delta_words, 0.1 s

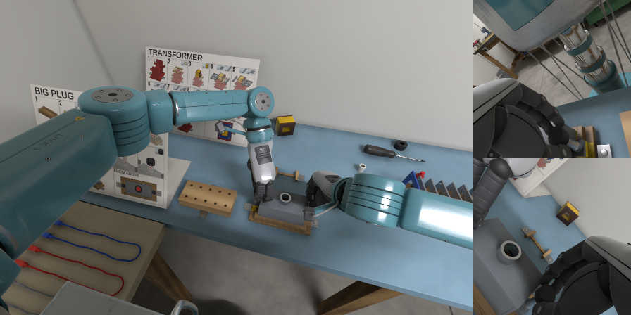R 195 477 275, 0 100 0, 4 0 100, 22, tips 15 28 125, 24 65 126, 6 65 126. L 56 477 315, 0 100 0, -28 0 96, 22, tips 14 -29 124, 25 -65 126, 7 -66 125. Base. Head 15 48. Camera 577, 0 74 67, 100 0 0

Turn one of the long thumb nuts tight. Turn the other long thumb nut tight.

R right 1 tipnear 1 ccw 25 open 7t500496500i500504500m500504500 L ccw 24 open 5t500502500i500497500m500498500 B500500500
